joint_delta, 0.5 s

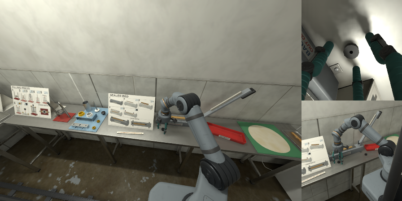R joints 27 -56 51 85 -13 51 -94, 574 142 20, -1 0 -100, -94 -34 1, 70. Torso joints 730. Camera 25 180 775, 77 10 -63, 13 -99 0

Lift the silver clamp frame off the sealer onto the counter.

R497504477503493524495510
